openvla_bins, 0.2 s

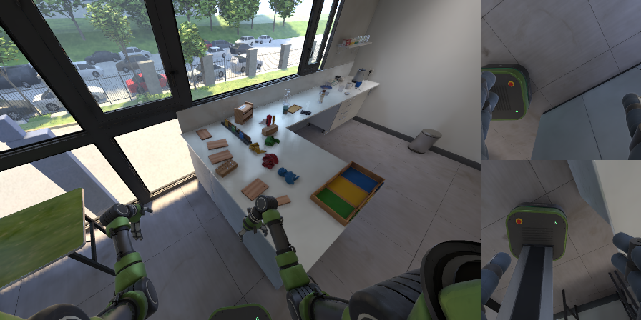R 66 388 817, 9 81 58, 96 -22 16, 106, tips 0 -62 145, 12 61 147, -12 61 147. L -513 342 863, 0 73 68, 1 -68 73, 126, tips 0 75 145, 12 -74 147, -12 -74 147. Base. Head -6 43. Camera 1856, 0 -73 -69

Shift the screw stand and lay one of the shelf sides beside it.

128 128 128 128 128 128 214 128 128 128 128 128 128 128 128 128 128 128 128 128 128 128 255 128 128 128 128 128 128 128 128 128 158 169 115 128 128
